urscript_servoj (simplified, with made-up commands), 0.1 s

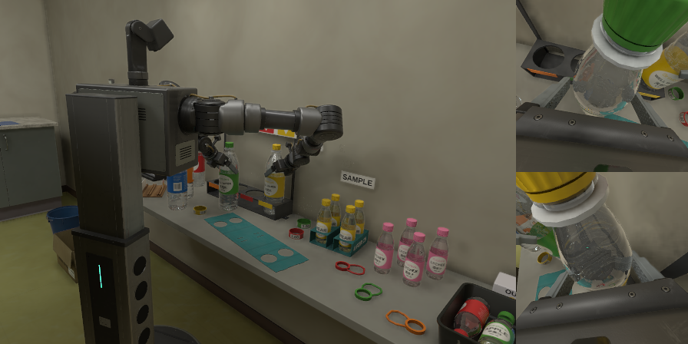R joints 92 68 -122 103 -9 12 -106, 566 -337 204, 49 65 -59, 80 -60 0, 92. L joints 98 -13 -117 104 -62 -47 3, 523 -108 206, 68 -29 -67, -40 -92 0, 110. Torso joints 779. Base. Camera -902 -776 629, 91 33 -27, 35 -94 4
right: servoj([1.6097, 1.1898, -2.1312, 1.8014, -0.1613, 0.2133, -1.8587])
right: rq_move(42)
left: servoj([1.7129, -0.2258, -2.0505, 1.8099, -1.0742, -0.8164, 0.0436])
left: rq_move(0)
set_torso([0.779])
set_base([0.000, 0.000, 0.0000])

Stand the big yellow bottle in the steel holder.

right: servoj([1.6044, 1.1952, -2.1302, 1.8033, -0.1535, 0.2165, -1.8630])
right: rq_move(72)
left: servoj([1.6994, -0.2233, -2.0611, 1.7962, -1.0494, -0.8264, 0.0186])
set_base([0.000, 0.000, 0.0003])
